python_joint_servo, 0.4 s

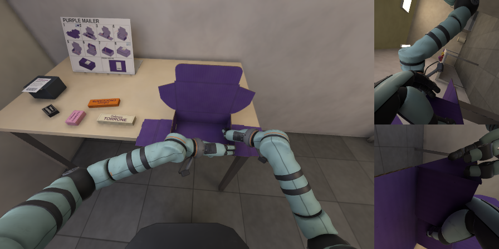R joints 15 25 -8 117 61 -68 -63, 518 -181 832, 79 -9 -61, 8 100 -4, 0, tips 12 35 104, 17 44 104, 5 44 106. L joints 48 24 -57 105 61 -36 -21, 409 -135 847, 35 -50 -79, 14 86 -48, 50, tips 13 -8 105, 18 -70 105, 3 -71 106. Torso joints 212. Base. Head 0 42. Camera 159 0 1327, 62 0 -78, 0 -100 0
right.servo_j([0.266, 0.434, -0.134, 2.041, 1.068, -1.195, -1.107])
right.gripper.move(0.000)
right.move_thumb(0.012, 0.035, 0.104)
right.move_index(0.017, 0.044, 0.104)
right.move_middle(0.005, 0.044, 0.106)
left.servo_j([0.830, 0.414, -0.994, 1.836, 1.073, -0.635, -0.372])
left.gripper.move(0.050)
left.move_thumb(0.013, -0.008, 0.105)
left.move_index(0.018, -0.070, 0.105)
left.move_middle(0.003, -0.071, 0.106)
torso.move(0.212)
base.move(0.000, 0.000, 0.000)
head.move(-0.002, 0.734)

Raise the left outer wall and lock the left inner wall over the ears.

right.servo_j([0.252, 0.430, -0.137, 2.038, 1.062, -1.172, -1.136])
right.move_thumb(0.019, 0.065, 0.087)
right.move_index(0.016, 0.027, 0.095)
right.move_middle(0.005, 0.031, 0.098)
left.servo_j([0.729, 0.392, -0.938, 1.932, 0.917, -0.753, -0.226])
left.gripper.move(0.051)
left.move_index(0.018, -0.071, 0.105)
left.move_middle(0.001, -0.071, 0.106)
head.move(-0.005, 0.732)
